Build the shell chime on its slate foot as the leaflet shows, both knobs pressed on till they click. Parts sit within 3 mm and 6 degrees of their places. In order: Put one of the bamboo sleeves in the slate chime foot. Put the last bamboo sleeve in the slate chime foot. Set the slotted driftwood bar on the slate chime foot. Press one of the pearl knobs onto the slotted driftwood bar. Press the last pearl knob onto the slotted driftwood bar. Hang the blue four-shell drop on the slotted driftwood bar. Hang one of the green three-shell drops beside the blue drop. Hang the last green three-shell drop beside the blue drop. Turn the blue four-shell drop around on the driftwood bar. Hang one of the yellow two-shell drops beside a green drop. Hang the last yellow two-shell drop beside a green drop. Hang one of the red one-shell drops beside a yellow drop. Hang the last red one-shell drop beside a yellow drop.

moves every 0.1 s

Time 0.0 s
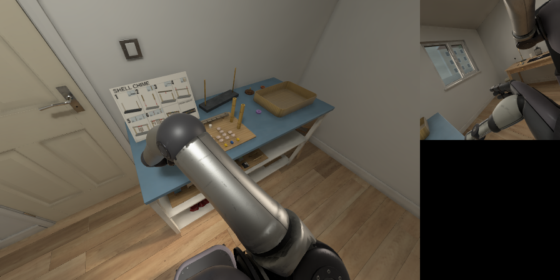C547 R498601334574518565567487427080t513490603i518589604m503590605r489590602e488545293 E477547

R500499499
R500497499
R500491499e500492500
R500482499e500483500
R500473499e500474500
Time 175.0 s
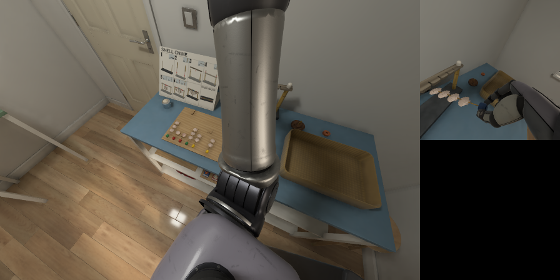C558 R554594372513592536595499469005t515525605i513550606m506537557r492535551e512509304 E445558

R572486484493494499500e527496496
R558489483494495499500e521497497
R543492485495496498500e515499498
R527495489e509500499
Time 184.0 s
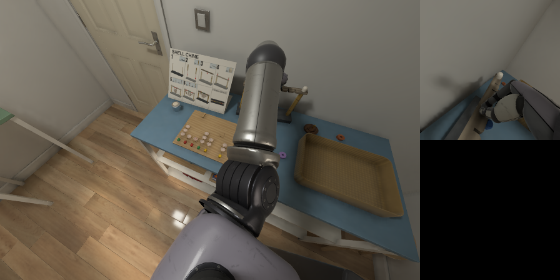C558 R587615407515592536596494474000t512532605i515541605m506537557r492535551e533546332 E445558

Rt500505499i500500499
Rt500504499
Ri500501500
Rt500503499m500500501r500500501
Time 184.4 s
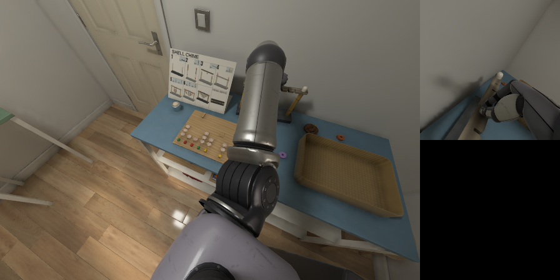C558 R587615407515592536596494474000t512532605i515541605m506537560r492534554e533546332 E445558

hold
hold
Rt500504499
hold
hold
Rt500503499
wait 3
Rt500504499
hold
hold
Rt500503499
R499497498i500501500
R498490496t500498499i499506501
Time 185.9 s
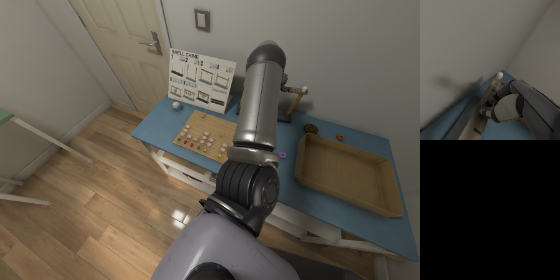C558 R587615407515592536596494474000t512532605i515541605m506537561r492534554e533546332 E445558

R497482492t500489500i498517503m500500501r500500501
R495479484498500500500t500485500i498520501
R493484474495500501500t500487500
R491503464492500502500
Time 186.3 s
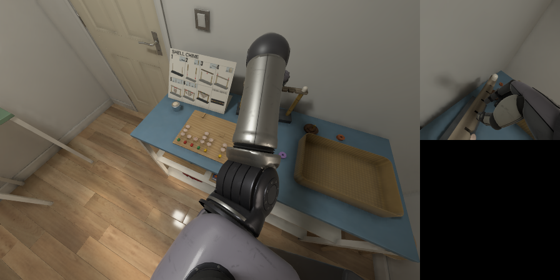C558 R586609403515593535596494474014t512520605i513558607m506537562r492534555e532539329 E445558

R490523457490500503500t500498500i500503499
R490539455489500503500e492495499
R490546456488500503500e493503503
R490550457488500503500e495510506
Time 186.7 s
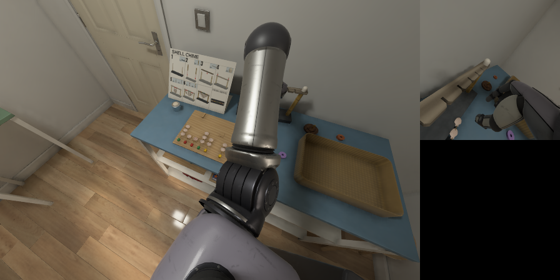C558 R583620389512596524597494475018t512518605i513561606m506537562r492534555e529535328 E445558

R490550459489501503500e497513507
R490549461491501503500t501501500i500499500e496516509
R492543467
R494529477497500501500
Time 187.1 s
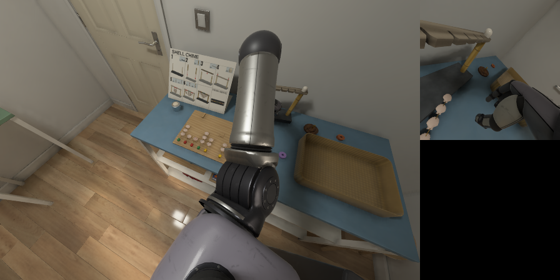C558 R580636376509599513597494475017t513518605i513560606m506537562r492534555e527540330 E445558

hold
hold
hold
hold
hold
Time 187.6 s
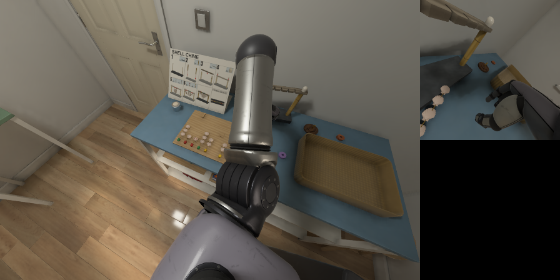C558 R579640373509599512597494475017t513519605i513560606m506537562r492534555e526541331 E445558

hold
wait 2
R494492503498493497500
R488484507495486495500
R482478511493481493500
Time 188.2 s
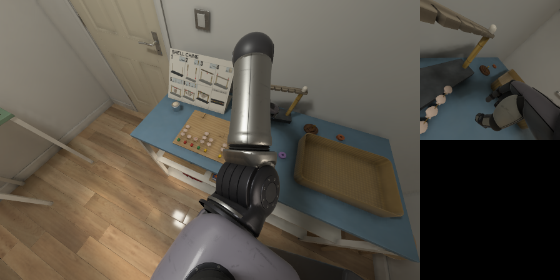C558 R577637375511599510598491484017t513519605i513560606m506537562r492534555e524540331 E445558

R480477511492480493500
R480478511492479493500
R481479511492479493500
R480480511492479492500
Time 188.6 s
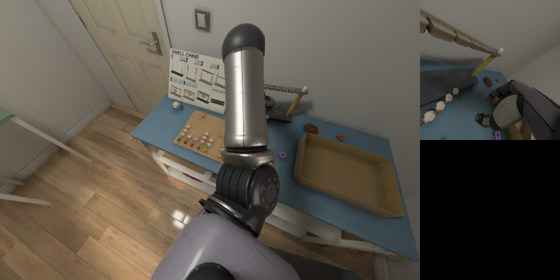C558 R571630379517598504598482509017t513519605i513560606m506537562r492534555e518536329 E445558

R479481511492479492500
R477482511492479492500
R477483511492479493500e480494494
R476486511492479493500
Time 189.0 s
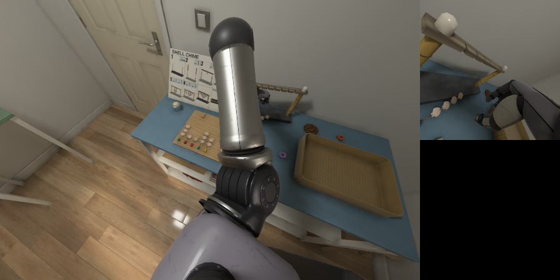C558 R564624382526597500591476534017t513519605i513560606m506537562r492534555e511533327 E445558

R475488511492479493500
R473493511492479493500
R472497510492479492500
R473504509492479492500
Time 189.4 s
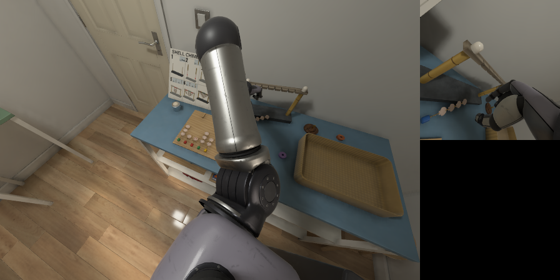C558 R556622386534594498577473557017t513519605i513560606m506537562r492534555e504532325 E445558

R474510507492479492500
R477515505492479493500
R480520503492479493500
R483524501492479493500e469528502
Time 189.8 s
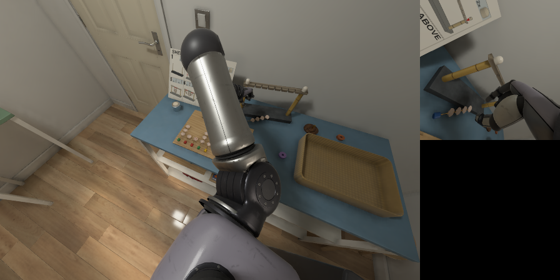C558 R549627389543590499558473577017t513519605i513560606m506537562r492534555e496536325 E445558

R486526500492479493500e468532501
R489528498491479493500
R492528497491480493500
R494529497491480493500
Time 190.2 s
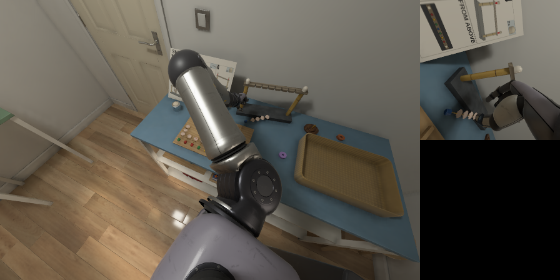C558 R545637388550586501536478591017t513519605i513560606m506537562r492534555e488546326 E445558

R496529497492479493500
R497529498492478493500
R498529498493478493500
R500529498492478493500
